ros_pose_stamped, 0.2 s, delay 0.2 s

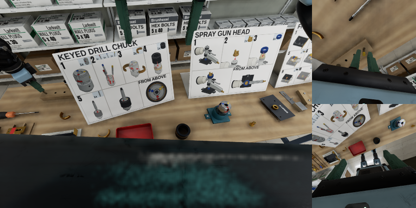R 366 7 393, 0 0 -100, 0 -100 0, 110. L 491 567 74, 5 2 -100, 65 76 5, 21. Base. Camera 110 3 531, 56 2 -83, 4 -100 0
right_pose: {position: {x: 0.3655, y: 0.0065, z: 0.3933}, orientation: {x: -1.000, y: 0.000, z: 0.000, w: 0.000}}
right_gripper: {position: 0.1100}
left_pose: {position: {x: 0.4911, y: 0.5673, z: 0.0739}, orientation: {x: 0.348, y: 0.937, z: 0.018, w: 0.020}}
left_gripper: {position: 0.0211}
base: {forward: 0.0000, left: 0.0000, turn_left: 0.000}

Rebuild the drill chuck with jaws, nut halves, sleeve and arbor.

right_pose: {position: {x: 0.3656, y: 0.0065, z: 0.3932}, orientation: {x: -1.000, y: 0.000, z: 0.000, w: 0.000}}
left_pose: {position: {x: 0.4909, y: 0.5674, z: 0.0739}, orientation: {x: 0.348, y: 0.937, z: 0.018, w: 0.020}}
left_gripper: {position: 0.0031}
base: {forward: -0.0001, left: -0.0001, turn_left: 0.000}
